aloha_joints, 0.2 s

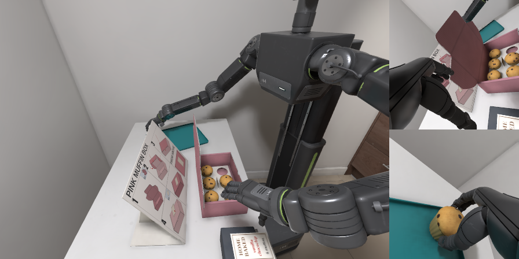R joints 33 22 -16 45 -8 -39 46, 637 -416 45, 12 -14 -98, 84 -51 18, 48, tips 12 9 104, 20 71 106, 6 70 105, -8 35 49, -18 34 44. L joints 14 81 -26 95 132 -58 -78, 443 365 265, 10 -24 -97, -39 89 -26, 81, tips 13 10 103, 18 -89 104, 3 -90 105, -11 -90 102, -24 -88 86. Torso joints 814. Base. Camera 622 591 661, -22 -82 -54, -96 28 -4
[0.240, 1.418, -0.452, 1.656, 2.307, -1.008, -1.368, 1.00, 0.013, 0.010, 0.103, 0.018, -0.089, 0.104, 0.003, -0.090, 0.105, -0.011, -0.090, 0.102, -0.024, -0.088, 0.086, 0.574, 0.382, -0.276, 0.791, -0.137, -0.672, 0.800, 0.60, 0.012, 0.009, 0.104, 0.020, 0.071, 0.106, 0.006, 0.070, 0.105, -0.008, 0.035, 0.049, -0.018, 0.034, 0.044, 0.814, 0.000, 0.000, 0.000]

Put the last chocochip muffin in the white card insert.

[0.238, 1.420, -0.452, 1.657, 2.309, -1.006, -1.370, 1.00, 0.013, 0.010, 0.103, 0.018, -0.089, 0.104, 0.003, -0.090, 0.105, -0.011, -0.090, 0.102, -0.024, -0.088, 0.086, 0.519, 0.443, -0.262, 1.045, -0.055, -0.857, 0.743, 0.41, 0.012, 0.016, 0.104, 0.020, 0.068, 0.106, 0.006, 0.067, 0.105, -0.008, 0.035, 0.049, -0.018, 0.034, 0.045, 0.814, 0.000, 0.000, 0.000]
